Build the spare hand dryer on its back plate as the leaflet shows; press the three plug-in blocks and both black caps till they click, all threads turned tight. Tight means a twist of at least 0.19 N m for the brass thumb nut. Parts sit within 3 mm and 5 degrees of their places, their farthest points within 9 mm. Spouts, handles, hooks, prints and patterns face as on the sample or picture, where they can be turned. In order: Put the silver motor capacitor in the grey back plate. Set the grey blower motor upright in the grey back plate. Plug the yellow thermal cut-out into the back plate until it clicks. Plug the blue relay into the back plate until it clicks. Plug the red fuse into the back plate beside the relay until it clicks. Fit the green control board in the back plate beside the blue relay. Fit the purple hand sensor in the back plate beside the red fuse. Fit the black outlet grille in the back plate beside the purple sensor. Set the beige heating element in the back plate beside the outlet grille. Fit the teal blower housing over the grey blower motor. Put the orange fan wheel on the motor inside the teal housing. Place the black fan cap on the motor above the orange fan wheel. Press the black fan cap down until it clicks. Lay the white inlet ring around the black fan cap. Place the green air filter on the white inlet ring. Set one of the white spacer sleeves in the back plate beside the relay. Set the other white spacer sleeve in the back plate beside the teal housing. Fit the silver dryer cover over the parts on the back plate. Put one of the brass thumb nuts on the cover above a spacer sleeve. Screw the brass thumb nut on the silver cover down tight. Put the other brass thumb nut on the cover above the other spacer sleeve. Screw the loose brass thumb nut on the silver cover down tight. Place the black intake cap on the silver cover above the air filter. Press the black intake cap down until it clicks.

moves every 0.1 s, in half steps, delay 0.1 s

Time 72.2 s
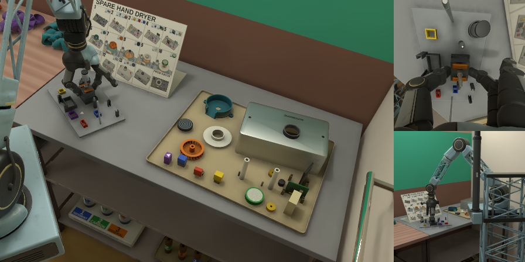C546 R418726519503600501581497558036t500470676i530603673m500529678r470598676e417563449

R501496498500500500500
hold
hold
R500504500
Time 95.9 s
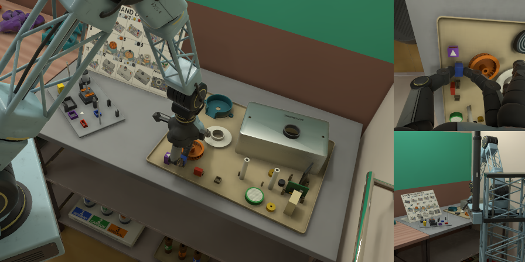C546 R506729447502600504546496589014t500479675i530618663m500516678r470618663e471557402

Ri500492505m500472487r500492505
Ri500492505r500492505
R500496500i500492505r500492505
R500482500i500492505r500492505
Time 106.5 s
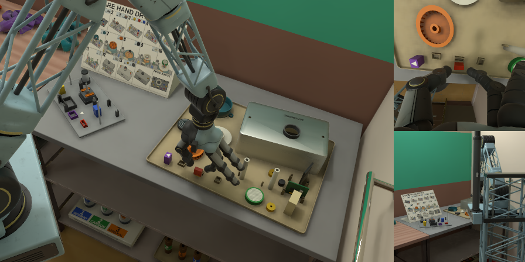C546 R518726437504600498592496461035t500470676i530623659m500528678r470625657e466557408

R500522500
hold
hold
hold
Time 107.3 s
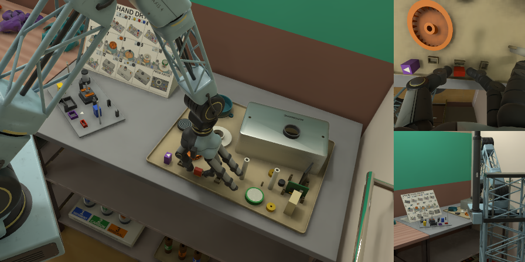C546 R518731437504600498592496461031t500472676i530622659m500526678r470625657e469560410

Rt500505500m500495500
Rt500505500m500495500
Rt500503499i500502498m500494498
Rt500510496i500499501m500483493r500496503
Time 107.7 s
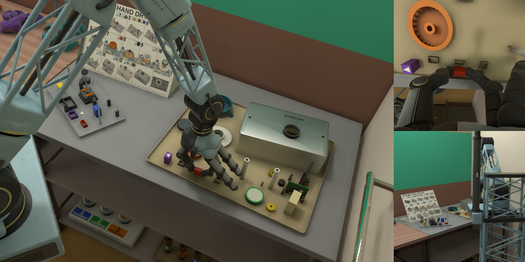C546 R518731437504600498592496461023t500476676i530622659m500522679r470625657e469560410

Rt500516493i500495504m500473488r500492506
Rt500518492i500492506m500472487r500492507
Rt500519492i500491507m500472487r500492506
Rt500518493i500492506r500492506
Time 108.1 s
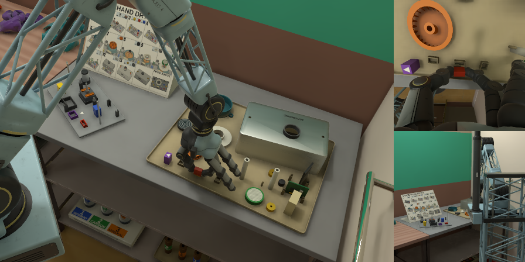C546 R518731437504600498592496461020t500478675i530616665m500520678r470618663e469560410

Ri500492505m500471487r500492506
Rr500492505
Ri500496503r500492505
R501490498i500494504
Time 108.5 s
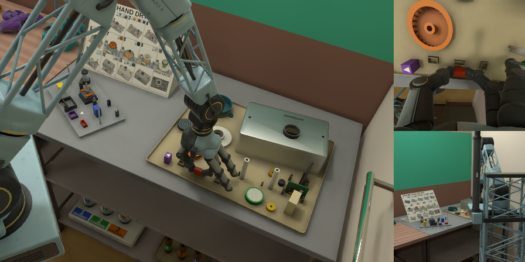C546 R518731437504600498592496461020t500478675i530607671m500520678r470608670e469560410

R501474498i500494503r500494503
R498456499i500501499r500495503
R497444501
R492428504499502502500r500496502
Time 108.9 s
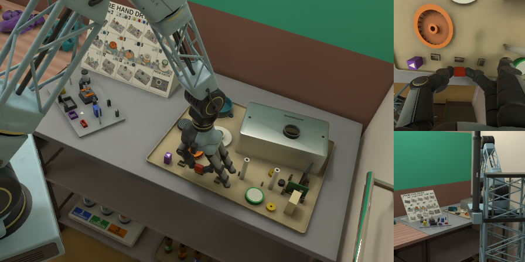C546 R518725437504600498592496461020t500478675i530599675m500520678r470601674e466557408

R485412507r500498501
R469404516500506500500
R452408525500508500500r500499500
R434424535500510500500
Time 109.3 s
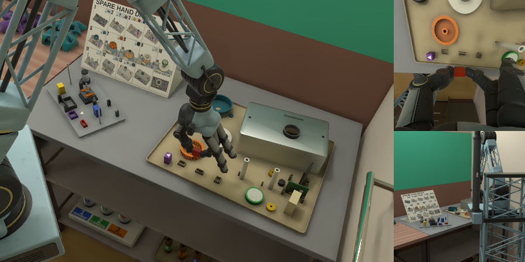C546 R514707439504600499591496458020t500478675i530603674m500520678r470599675e454548402

R419444541499512502500
R408464547499514502500r500497501
R403480550499516502500
R402492552500516500500
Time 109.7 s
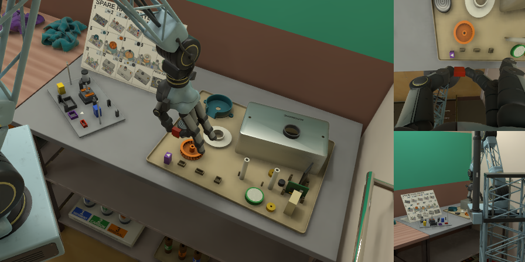C546 R497697447504600498587496450020t500478675i530603674m500520678r470596676e438540399

R400498551500516500500
R399500550499516502500
R399500550499516502500
R400500551500516500500
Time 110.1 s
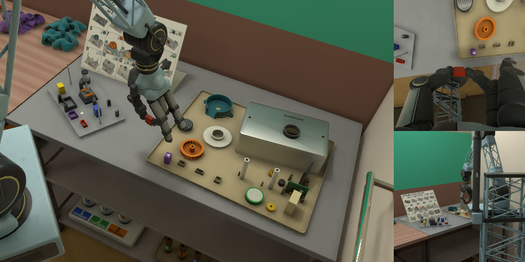C546 R476696457503600497580495440020t500478675i530603674m500520678r470595676e428538401

R400500551500516500500
R399500550499516502500
R400500551501516503500e474500514
R400502551502516501500e477502517
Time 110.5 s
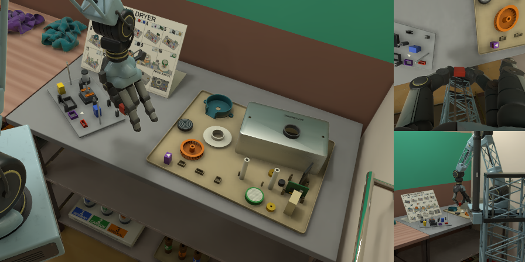C546 R456696468504600496573495431020t500478675i530603674m500520678r470595676e420538404

R401506549500516500500
R404518548499514502500
R409530545499514502500
R421546541502512501500
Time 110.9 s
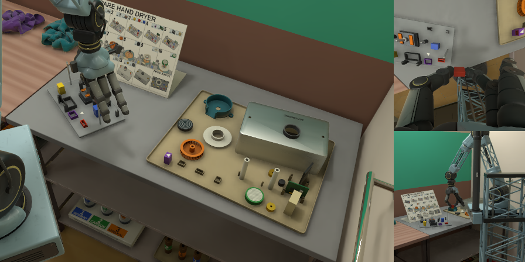C546 R435699478503600495565494424020t500478675i530603674m500520678r470595676e415539409

R434562535502510501500
R448578526502508501500
R466586517500506500500
R479582510
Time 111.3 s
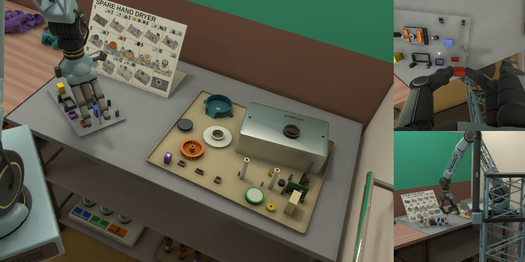C546 R423712484503600495559494419020t500478675i530603674m500520678r470595676e411545423

R490570503502502501500
R497546501
R501520498
hold
